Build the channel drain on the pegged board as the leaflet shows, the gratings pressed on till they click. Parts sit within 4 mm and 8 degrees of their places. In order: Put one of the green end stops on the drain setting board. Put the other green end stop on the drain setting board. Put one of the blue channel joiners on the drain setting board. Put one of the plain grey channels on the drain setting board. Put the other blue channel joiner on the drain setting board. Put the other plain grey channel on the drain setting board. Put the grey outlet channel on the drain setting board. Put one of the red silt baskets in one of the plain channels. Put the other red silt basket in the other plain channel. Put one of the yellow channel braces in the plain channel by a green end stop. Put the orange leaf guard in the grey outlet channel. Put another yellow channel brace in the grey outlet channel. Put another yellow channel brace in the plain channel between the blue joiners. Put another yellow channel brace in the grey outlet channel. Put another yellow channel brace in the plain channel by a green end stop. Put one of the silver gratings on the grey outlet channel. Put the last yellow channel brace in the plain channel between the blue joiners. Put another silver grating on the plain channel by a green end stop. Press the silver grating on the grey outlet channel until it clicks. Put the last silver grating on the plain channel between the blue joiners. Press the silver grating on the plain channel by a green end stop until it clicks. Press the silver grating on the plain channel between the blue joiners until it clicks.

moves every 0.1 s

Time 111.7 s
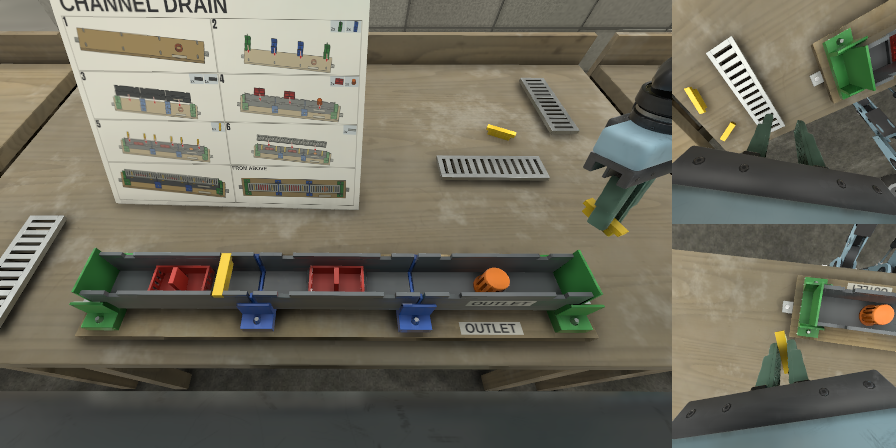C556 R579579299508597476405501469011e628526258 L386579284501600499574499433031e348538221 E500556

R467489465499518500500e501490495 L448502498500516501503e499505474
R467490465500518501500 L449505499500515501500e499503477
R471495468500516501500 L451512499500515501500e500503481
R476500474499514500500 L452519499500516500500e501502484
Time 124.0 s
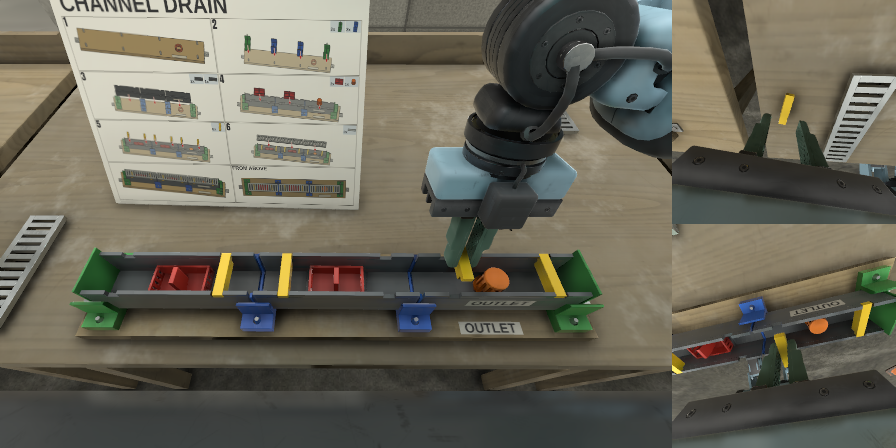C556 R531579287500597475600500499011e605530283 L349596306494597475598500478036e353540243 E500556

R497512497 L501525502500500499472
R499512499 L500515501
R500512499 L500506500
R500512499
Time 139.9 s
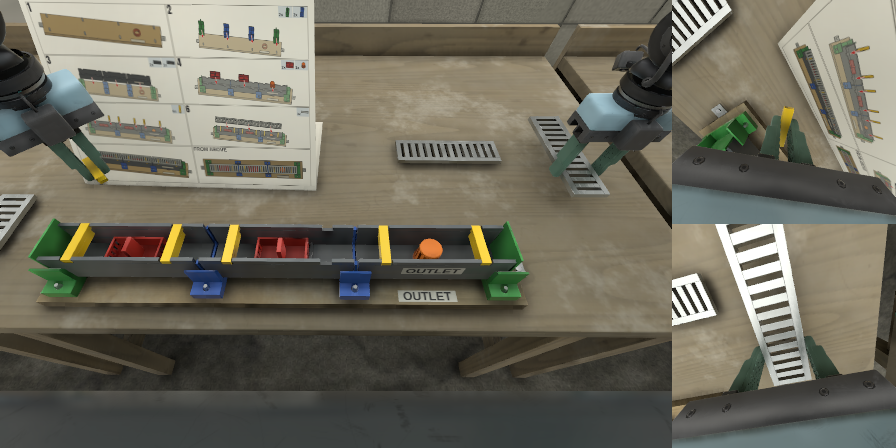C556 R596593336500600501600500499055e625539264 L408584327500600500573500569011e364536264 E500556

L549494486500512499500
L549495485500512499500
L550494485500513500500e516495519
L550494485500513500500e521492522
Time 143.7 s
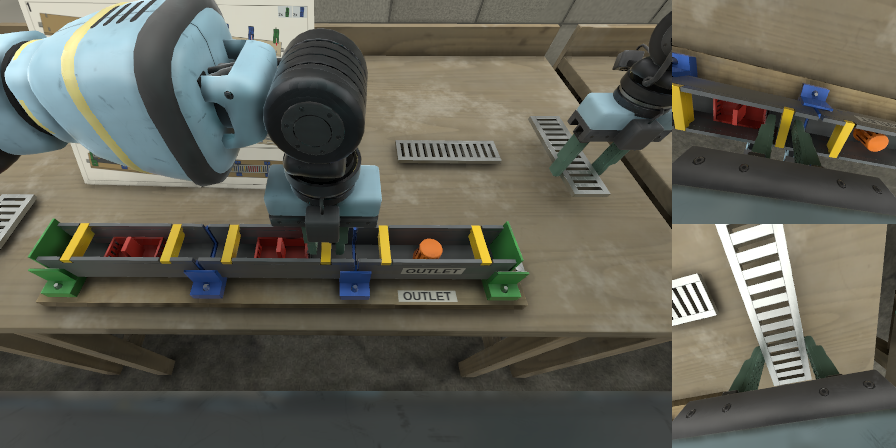C556 R596593336500600501600500499055e625539264 L492588297500600499600500499024e415536297 E500556

hold
R498494499500503500500 L498493500
R494484497500507500500 L494481500
R488475494500512500500 L481477499500500500505
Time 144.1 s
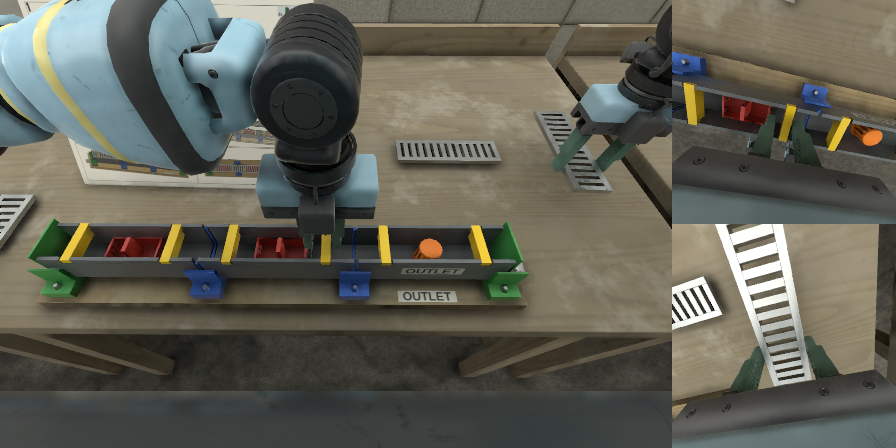C556 R594589335500600501600500491055e625538264 L490583297500600500600500499024e414534297 E500556

R484470490500516500500 L463484499e464490489
R479469488500517500500 L451491500500500500509e451493483
R475472486500517500500 L447495499
R471476484500518500500 L446497499500500500505
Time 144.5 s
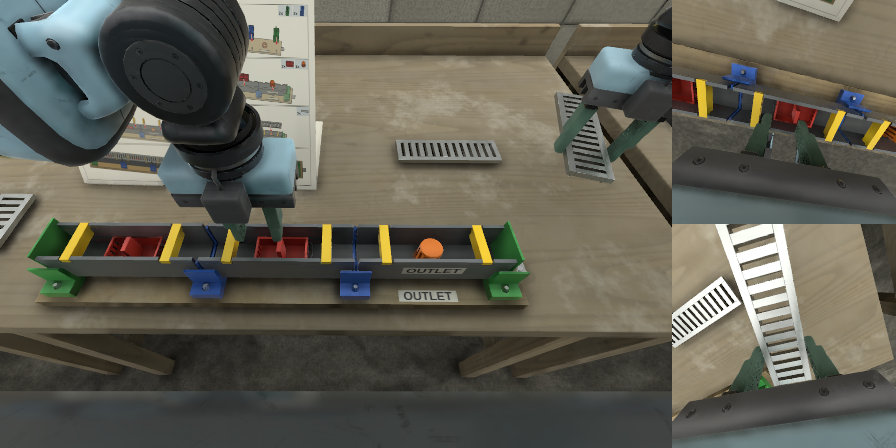C556 R585576329500600501594500466055e625534264 L469579296500600500600500499039e395531290 E500556

R469481483500518500500 L447498499
R467488482500518500500 L446500499500500501505
R465492481500518500500 L446500499
R465496481500518500500e493494507 L448500499499499501504
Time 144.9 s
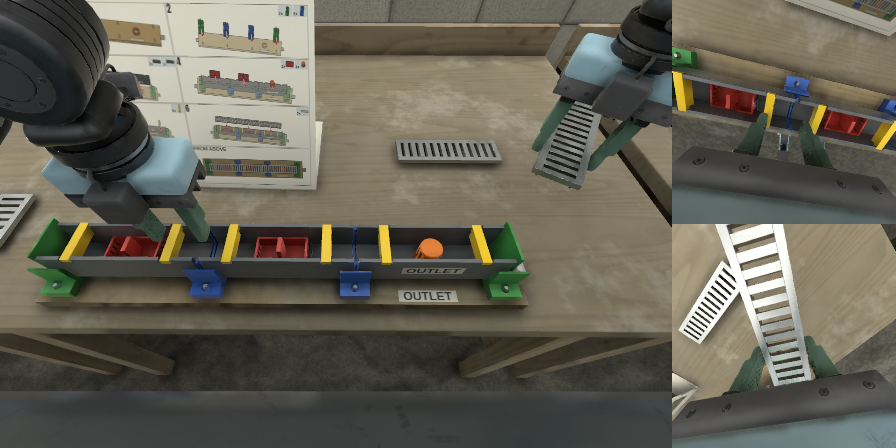C556 R570571321500600501581500441055e622531267 L445579296500600500600500499048e374534276 E500556

R465498481500519500500e492492508 L447500499
R466500481500519500500 L447500499500500500505
R465500481500518500500 L447500499
R465499481500518500500 L447500500500500501505
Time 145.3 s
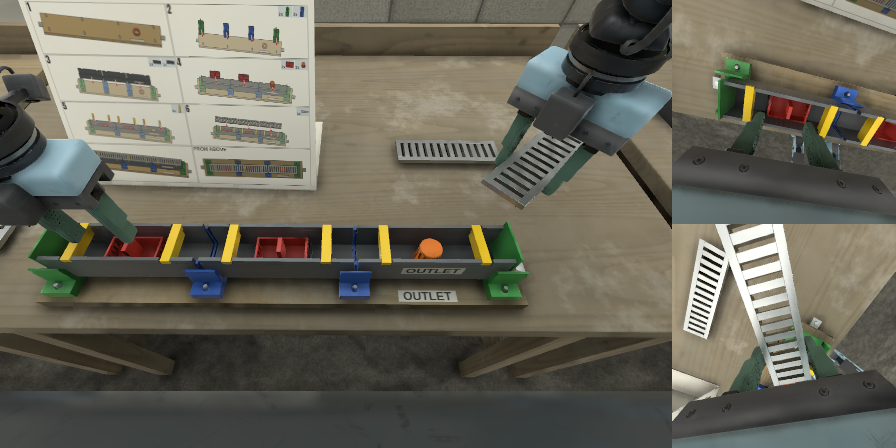C556 R554571313501600500561500421055e618529271 L422579296500600500600500499058e359536257 E500556

R465499481501518501500 L447500500
R465500481501518501500 L447500499500500500504
R465500481500518500500e481491515 L447500499
R465500481500518500500e478491516 L447501499500500501505
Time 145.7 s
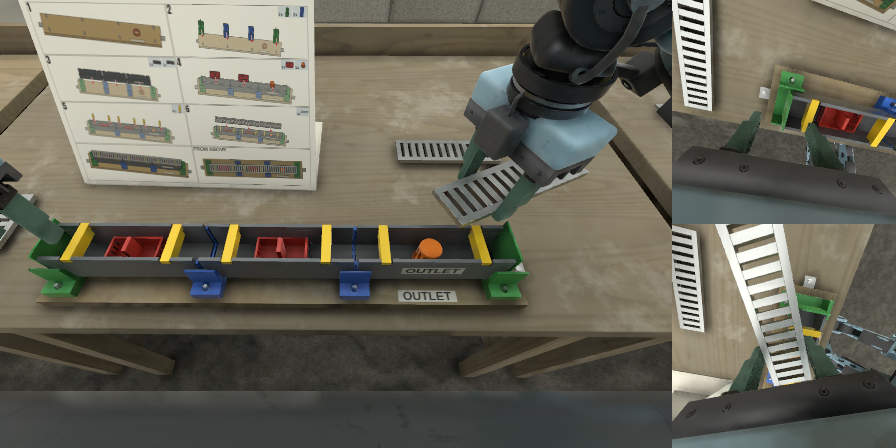C556 R540572306500600501540501408055e611527278 L401579296501600500600499499062e351538238 E500556

R465501481500518500500e477493516 L447501499
R465504480500518500500e476494516 L447502499500500501505
R465505481500519500500e472492516 L447505499
R469505483500517500500 L449511499500500500505
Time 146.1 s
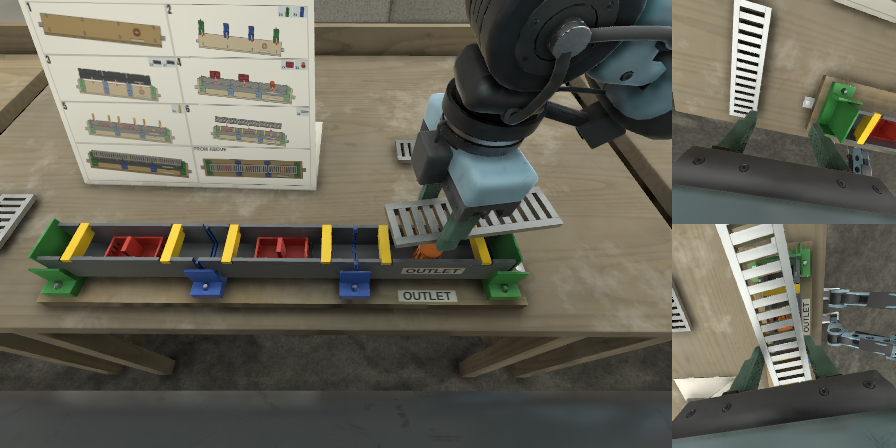C556 R523574296500600501510501401055e600524285 L375581296500600500600500500077e349539226 E500556

R476506487500513500500 L451517500
R484505491500508500500 L458521500
R492502496500504500500 L469522500
L481518499
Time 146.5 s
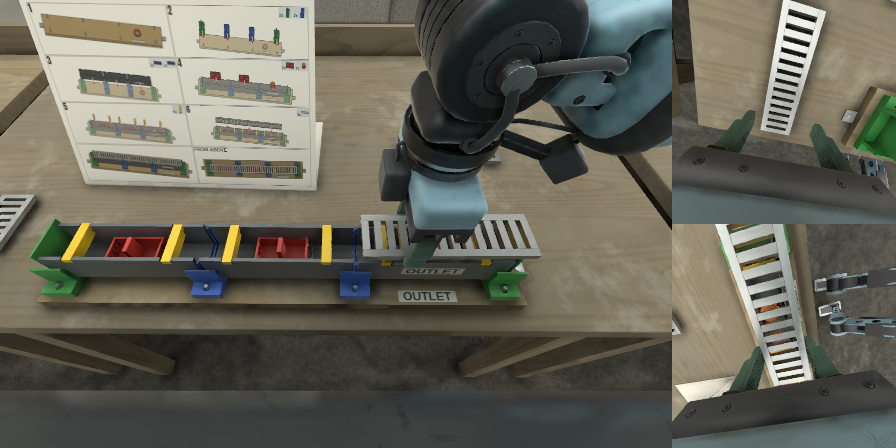C556 R517575293500600501500501400055e593523288 L359589296501600499600499500077e348539220 E500556

R500500500 L492509500
L498502500500500501503
hold
hold
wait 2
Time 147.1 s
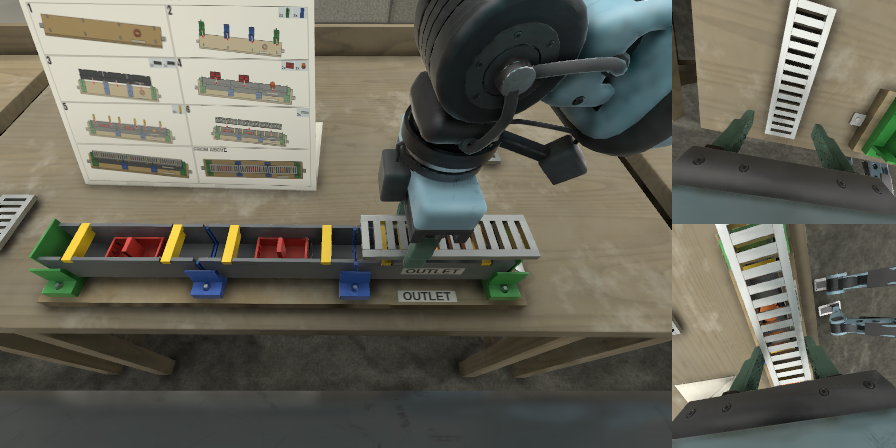C556 R517576293500600501499501400055e593523288 L357591295500600499600500499080e348539219 E500556

hold
R500506506500501499500 L502512501
R499512512 L502524502
R499513510500501500500 L501528502500499499500
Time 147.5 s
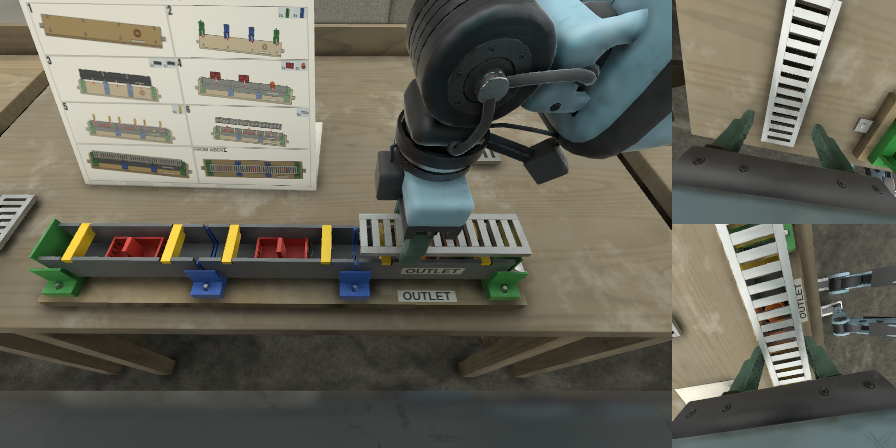C556 R516579296500600501498501400055e593525289 L358598296500600499600500500080e348540220 E500556

R499511505 L501524502501499499468
R500510501 L501515500
R500509500 L500505500
L500501500
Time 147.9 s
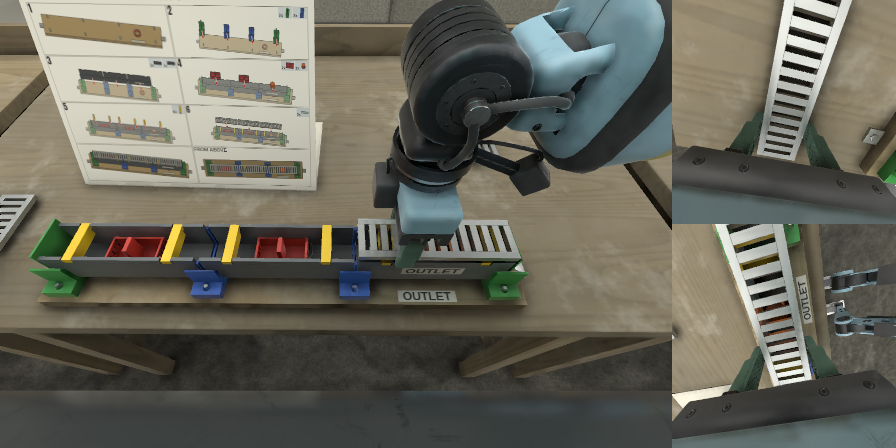C556 R516583297500600501498501400055e593528290 L358603296500600500600500500055e348540220 E500556

R500501500
hold
hold
R500500500500500500513 L500501500500500500490
hold
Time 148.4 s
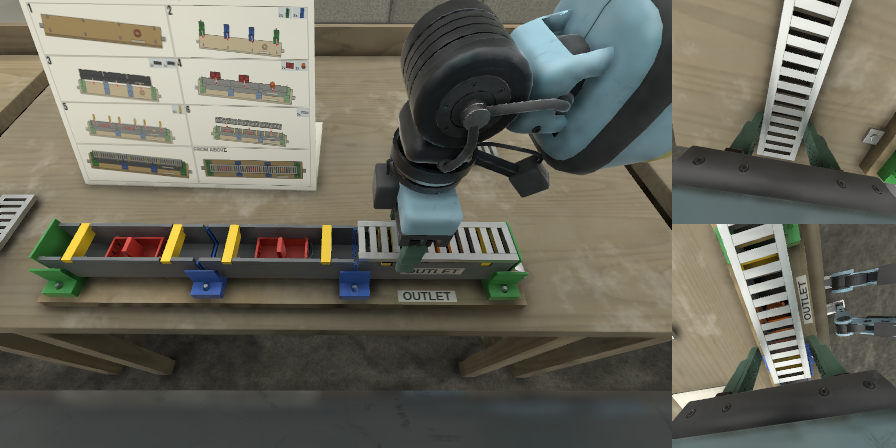C556 R516584297500600501498501400065e593528290 L358603296500600500600500500055e348540220 E500556

hold
hold
R505496500
R514489500
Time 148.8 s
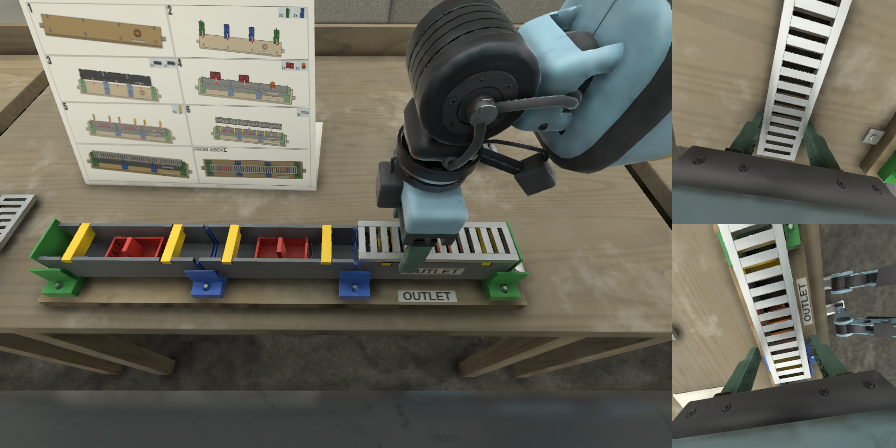C556 R517583297500600501498501400068e593528289 L358603296500600500600500500055e348540220 E500556

R521488500500499500500
R526494500e523496486
R522499500
R510500499
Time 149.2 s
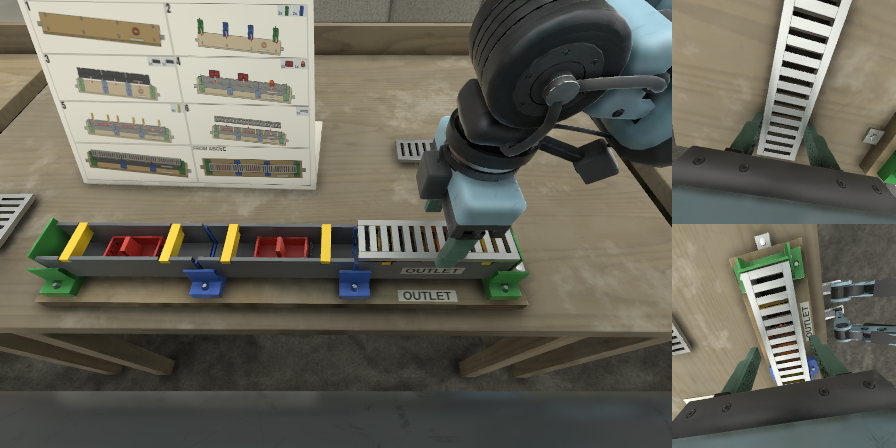C556 R527579297500600501499501400068e602526284 L358603296500600500600500500055e348540220 E500556

hold
R499500500
R500500500500500500466
hold
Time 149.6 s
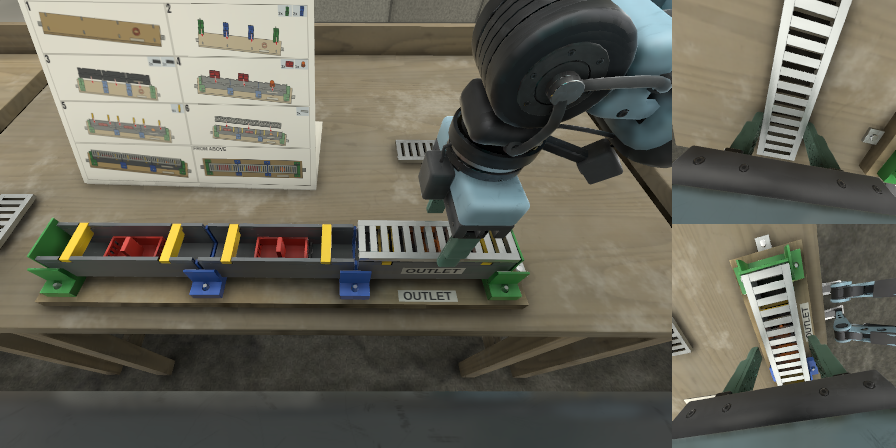C556 R527579296500600501499501400058e603526283 L358603296500600500600500500055e348540220 E500556

hold
hold
hold
hold
R500503501
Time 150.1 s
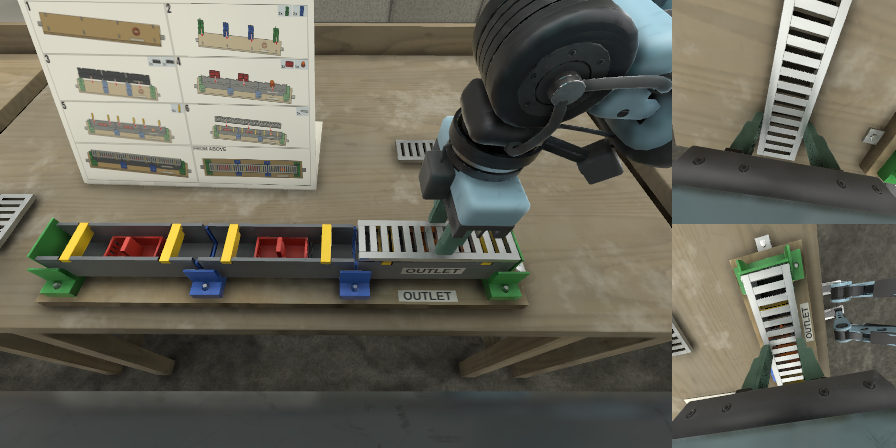C556 R527579296500600501499501400034e603526283 L358603296500600500600500500055e348540220 E500556

R500507501
R500510500
R500510500
R500510500
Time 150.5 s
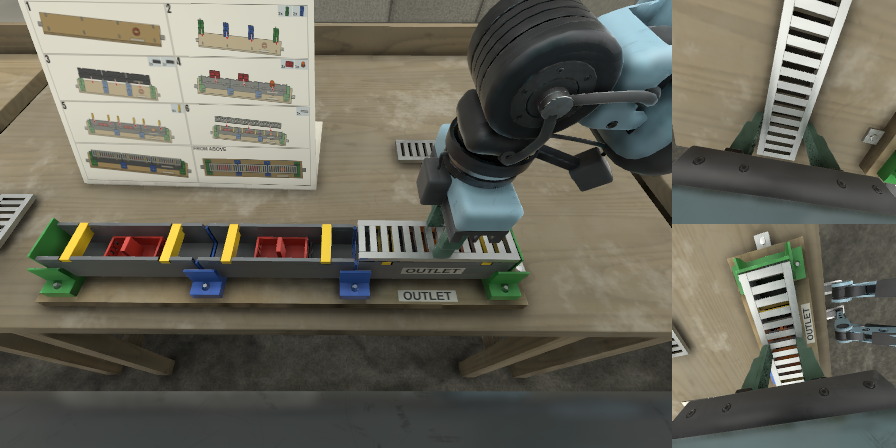C556 R527581297500600501499501400034e603527284 L358603296500600500600500500055e348540220 E500556

R500514500
R500515500
R500515500
hold
hold
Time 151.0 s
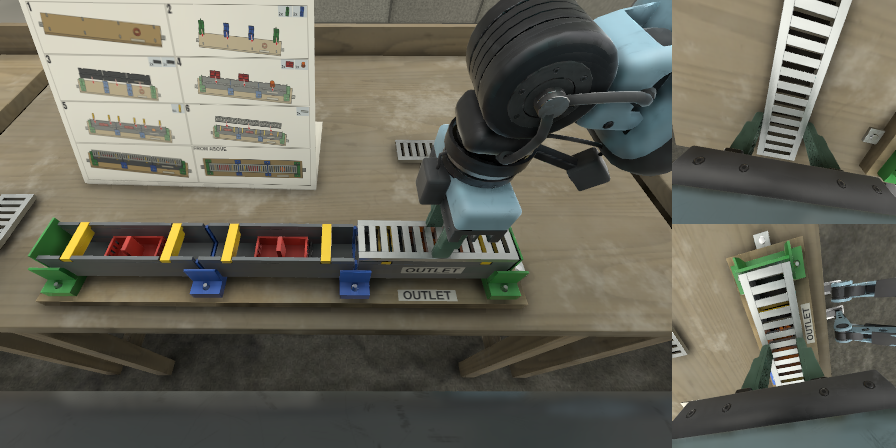C556 R527582297499600501499501400034e603528284 L358603296500600500600500500055e348540221 E500556

R500502501 L501490501500503500500
R501490505500500500508 L503479501500507500500
R504487523 L506471502500512500500
R507492540501500500510e497496501 L508469501500517500500
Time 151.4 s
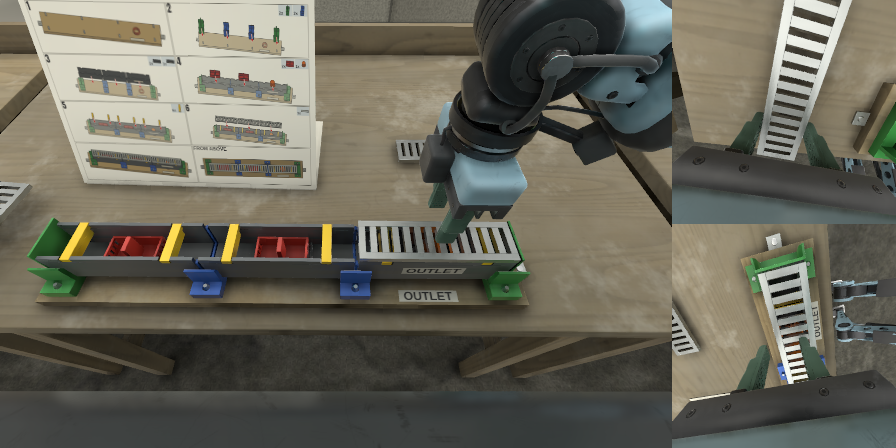C556 R529578303499600500499500400049e603527284 L360594296500600500599500487055e348540220 E500556

R508501549 L510470502500518500500
R508506552500500500509 L512471502500518500500
R509510550 L514473502500519500500
R509511550501500500508 L517473502501519500500
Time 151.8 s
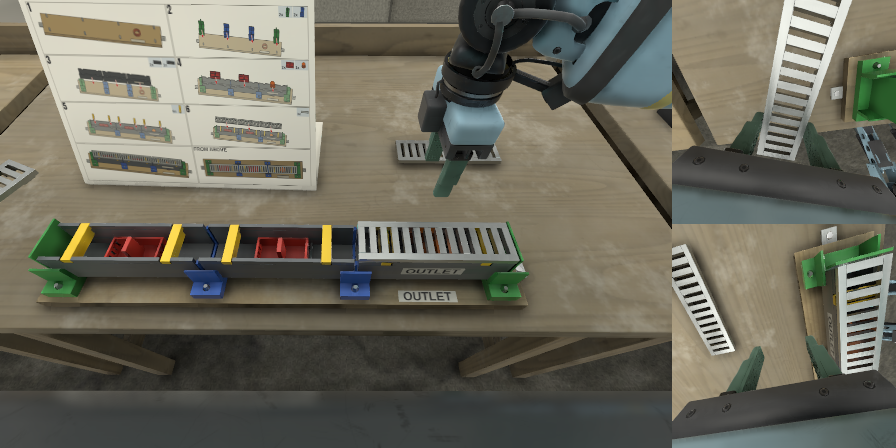C556 R533582326500600500499500400066e599529286 L365582297500600500591500458055e349539222 E500556

R508512550 L520476502500518500500
R508513550501501500508 L522479503500518500500
R508514550 L525483503500518499500
R508514548500500500505e474505511 L528487503500518499500
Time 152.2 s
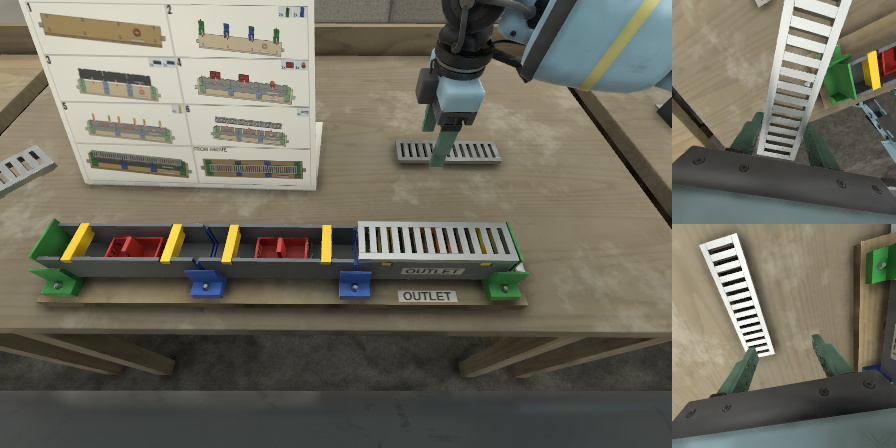C556 R537587347500600500498500400080e591533291 L375573298500600500576500435055e349538228 E500556

R507513541 L529491503500518500500
R505510532 L530493503500519500500
R502506517e489503503 L530496503500519499500e503493514
R500502507e496501500 L531499503500518499500
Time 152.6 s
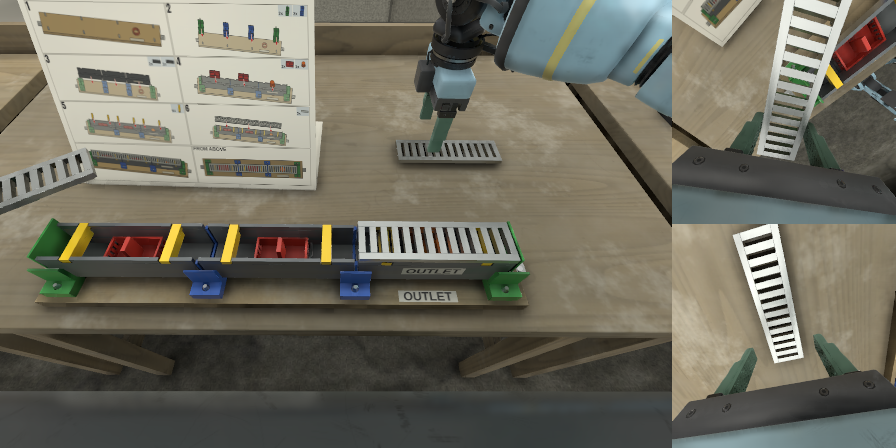C556 R539591358500600500498500400080e582535294 L389571299500600499554499416055e351537235 E500556

L530499503501518500500
L531502503500519500500
L531502504500518499500
L531503504500518499500
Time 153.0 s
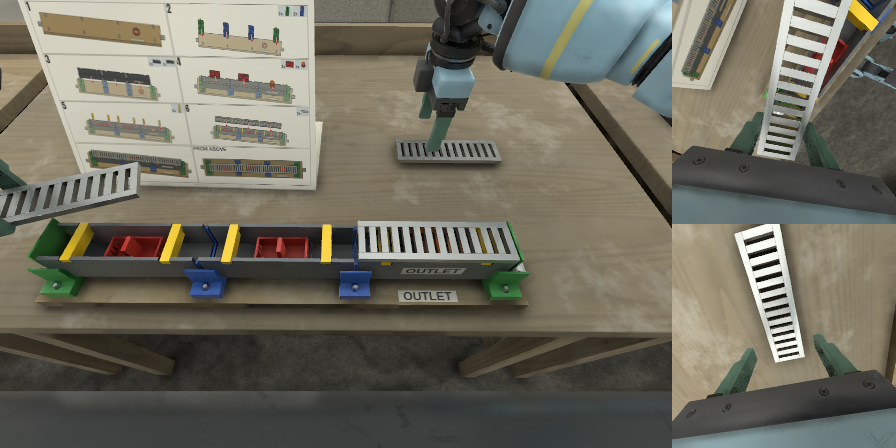C556 R538591359500600500498500400080e581535295 L400571300500600500532500405055e353536243 E500556

L531504503500519499500
L529505503500518500500
L524505502500515500500
L518505502500511499500
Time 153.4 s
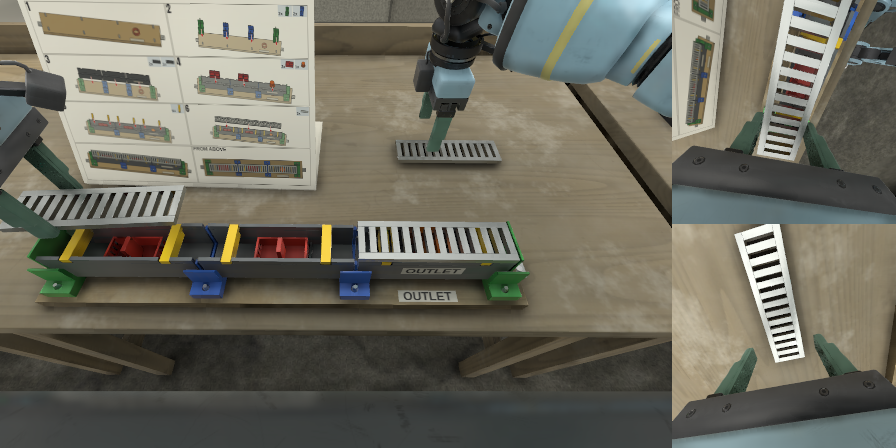C556 R538591359500600500498500400080e581535295 L414574302500600499504499400055e357536252 E500556

L510503501501506499500
L504501500
L501499500500501499500
hold
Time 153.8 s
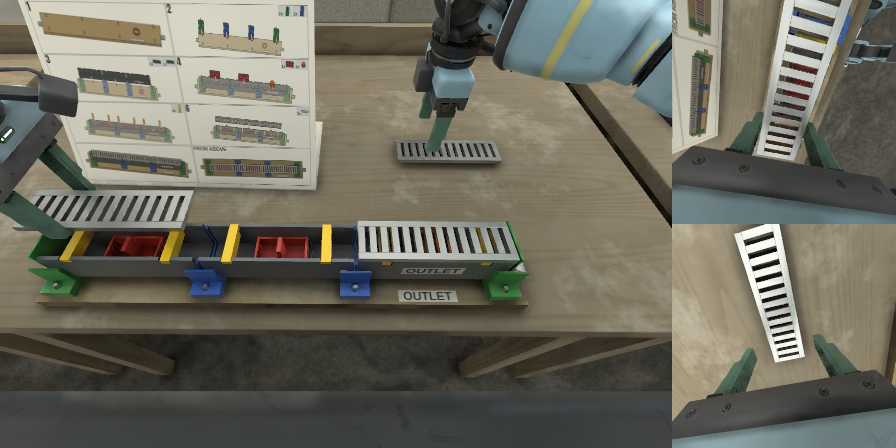C556 R538591359500600500498500400080e581535295 L416574302501600500499500400055e358536254 E500556

hold
hold
hold
R501512500 L500506492
R502524500 L500513486
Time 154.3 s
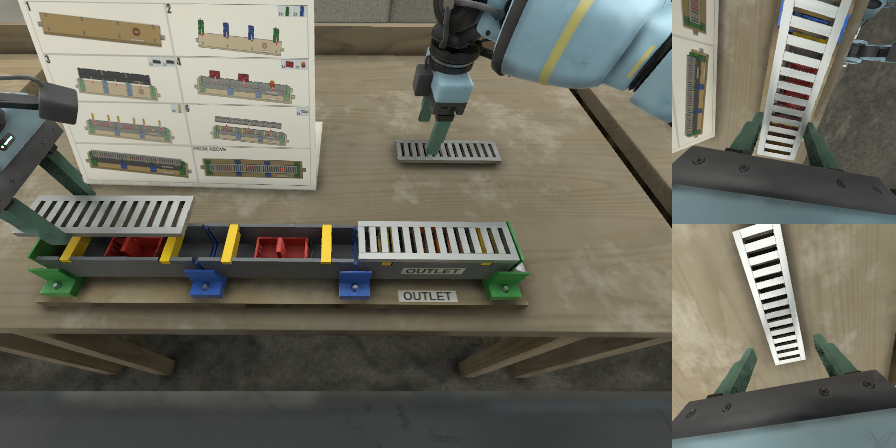C556 R539594359500600500498500400080e581536295 L416576300501600500500500400055e357536253 E500556

R503529499 L500514489
R502525500501500500468 L500511494e498501495
R501516500 L501511498e499499497
R500507500 L500510499
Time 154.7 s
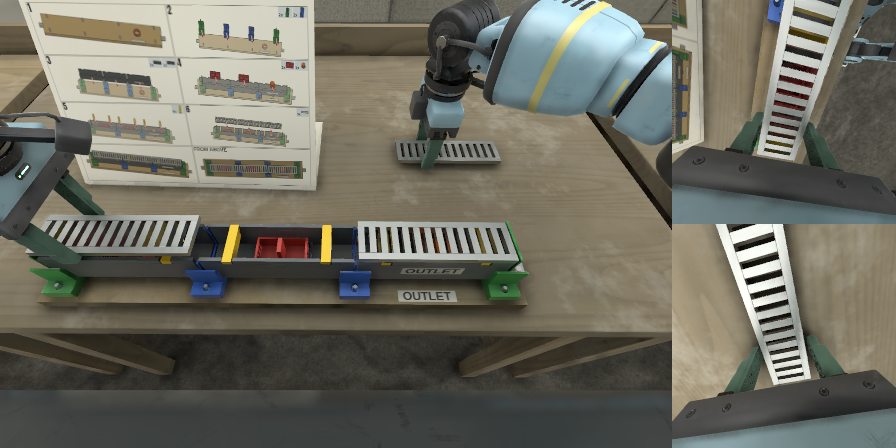C556 R540604359500600501498501400057e582542295 L416583298500600500500500400055e356538250 E500556

hold
L500502500
hold
hold
R500502499499500500490 L500499500
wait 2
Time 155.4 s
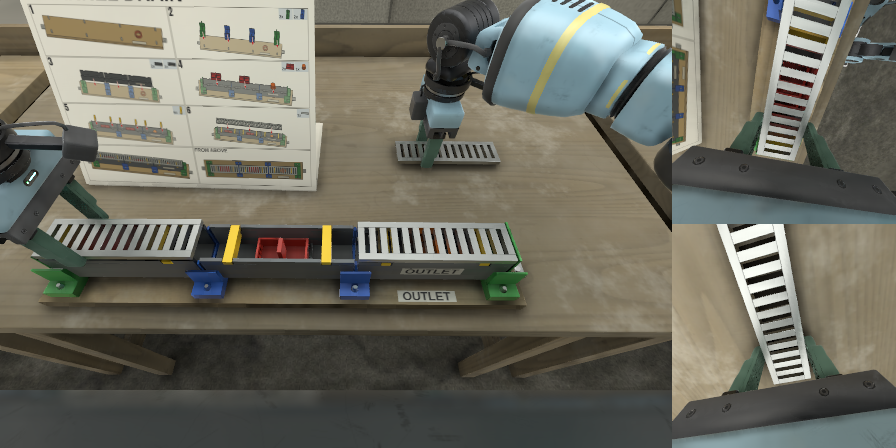C556 R540604359500600501498501400055e582542295 L416584298501600500500500400055e356539250 E500556

hold
hold
L500500500500500500513
hold
hold
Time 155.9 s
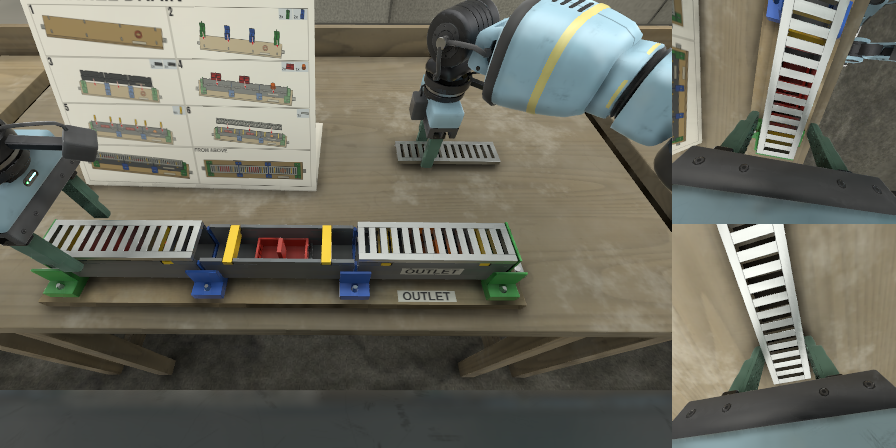C556 R540604359500600501498501400055e582542295 L416584298500600500500500400068e356539250 E500556

hold
L505496500
L514489500
L522488501
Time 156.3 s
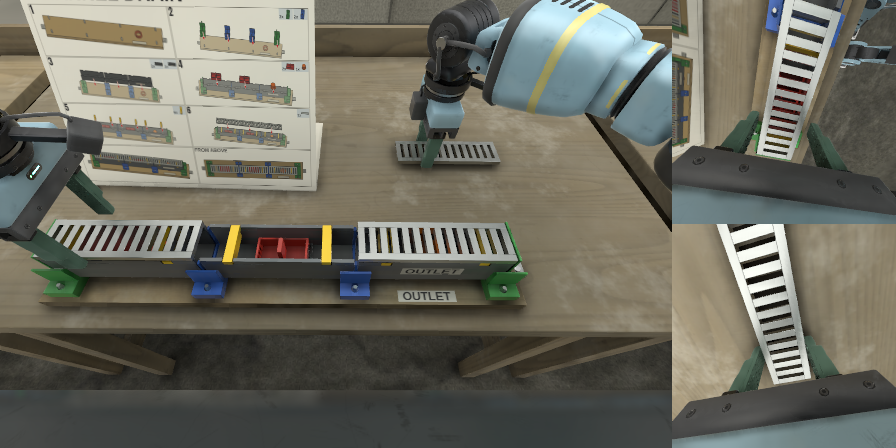C556 R540604359500600501498501400055e582542295 L420581298501600500500500400068e357538252 E500556

L526494501500500501500
L521499500
L510500500
hold
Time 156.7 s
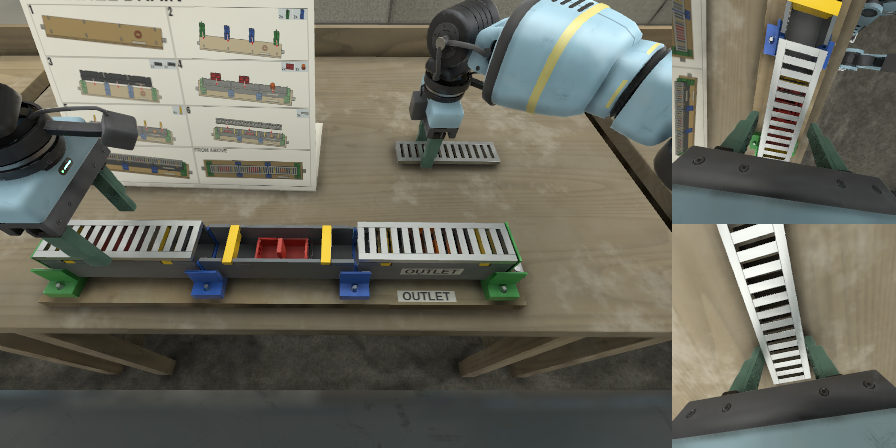C556 R540604359500600501498501400055e582542295 L427580298500600500500500400068e361538260 E500556

hold
L500500500500500500466
hold
hold
hold
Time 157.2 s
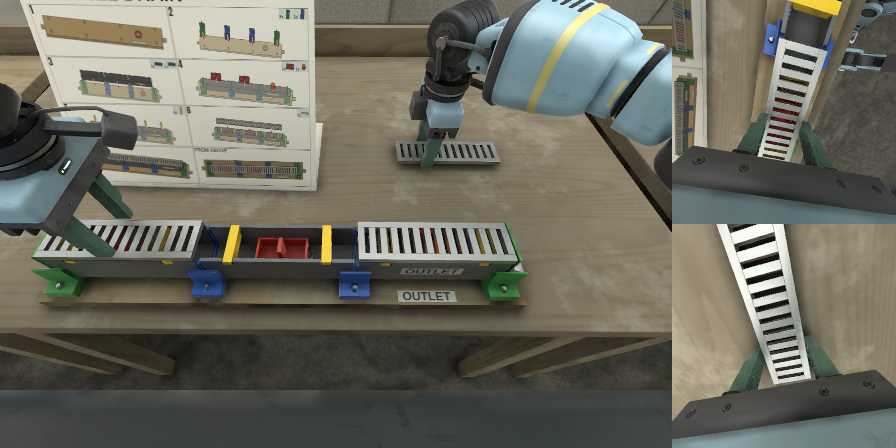C556 R540604359500600501498501400055e582542295 L427580298500600500500500400038e361538260 E500556

hold
hold
L500503501
L500508501
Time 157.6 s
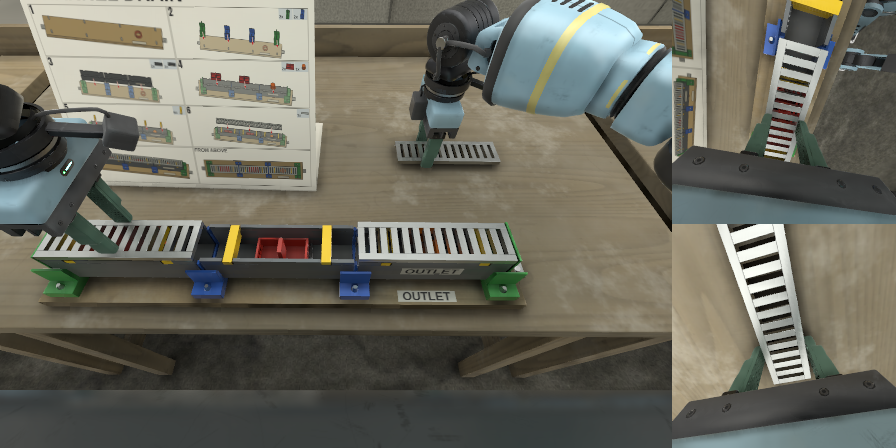C556 R540604359500600501498501400055e582542295 L427581298500600500500500400034e361538260 E500556

L500510500
L500510500
L500511500
L500514500
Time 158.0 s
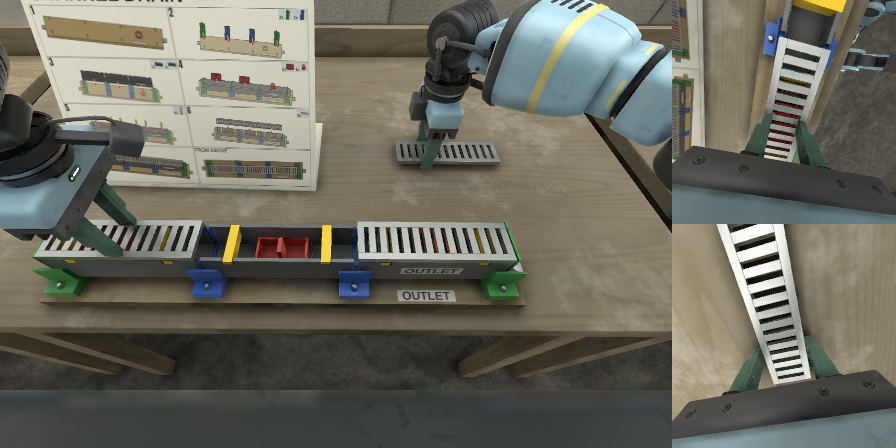C556 R540604359500600501498501400055e581542295 L427583298500600500500500400034e361539260 E500556

L500515500
L500515500
L500515500500500500500
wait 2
R494493495 L499502500
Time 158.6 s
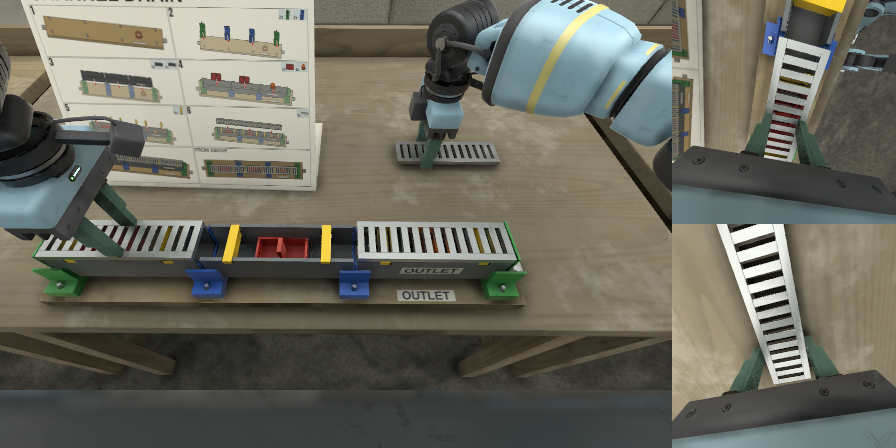C556 R539604359500600501498501400055e581542295 L427583298500600500500500400034e361539260 E500556

R487484489 L496490502e500493499
R477476481 L482483511e494491491
R470475471 L466483518
R466476468 L458491522
